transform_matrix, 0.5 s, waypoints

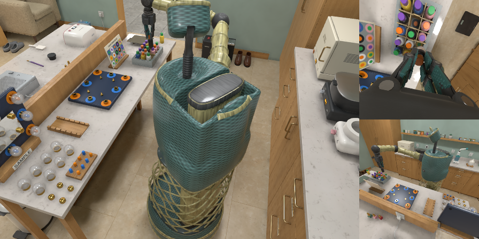R 757 -276 211, 0 1 -100, -82 -57 0, 18. Base. Camera -637 629 1015, 54 -47 -70, -64 -77 2
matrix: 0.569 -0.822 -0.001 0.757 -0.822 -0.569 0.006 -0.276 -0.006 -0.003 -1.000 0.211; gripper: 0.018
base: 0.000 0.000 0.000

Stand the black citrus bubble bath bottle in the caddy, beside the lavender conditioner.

matrix: 0.562 -0.827 0.003 0.837 -0.827 -0.562 0.005 -0.323 -0.002 -0.005 -1.000 0.187; gripper: 0.012
base: 0.000 0.000 0.001
